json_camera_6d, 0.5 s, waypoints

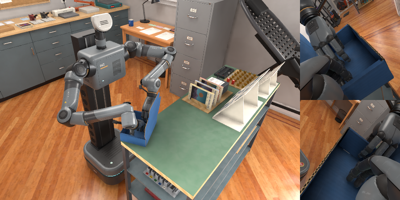R -81 201 1257, 0 80 59, 40 -54 74, 63, tips 17 6 123, 27 85 125, 6 86 124, -16 87 121. L -24 107 1365, -2 80 60, 27 -57 78, 29, tips 17 -32 123, 26 -77 125, 6 -78 124, -15 -76 122. Base. Camera 1786, 1 -81 -59
{"right": {"position": [-0.081, 0.201, 1.257], "rotation": [-0.917, -0.239, 0.320, 0.400, -0.544, 0.738], "gripper": 0.063, "thumb": [0.017, 0.006, 0.123], "index": [0.027, 0.085, 0.125], "middle": [0.006, 0.086, 0.124], "ring": [-0.016, 0.087, 0.121]}, "left": {"position": [-0.024, 0.107, 1.365], "rotation": [-0.962, -0.176, 0.209, 0.273, -0.569, 0.776], "gripper": 0.029, "thumb": [0.017, -0.032, 0.123], "index": [0.026, -0.077, 0.125], "middle": [0.006, -0.078, 0.124], "ring": [-0.015, -0.076, 0.122]}, "base": [0.000, 0.000, 0.000]}

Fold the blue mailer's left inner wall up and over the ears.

{"right": {"position": [-0.082, 0.214, 1.265], "rotation": [-0.917, -0.247, 0.315, 0.400, -0.542, 0.739], "gripper": 0.060, "thumb": [0.017, 0.008, 0.123], "index": [0.027, 0.084, 0.124], "middle": [0.006, 0.084, 0.124], "ring": [-0.016, 0.086, 0.121]}, "left": {"position": [-0.021, 0.104, 1.363], "rotation": [-0.963, -0.175, 0.207, 0.270, -0.566, 0.779], "gripper": 0.024, "thumb": [0.017, -0.036, 0.123], "index": [0.026, -0.075, 0.125], "middle": [0.006, -0.077, 0.124], "ring": [-0.015, -0.076, 0.121]}, "base": [0.000, 0.000, 0.001]}
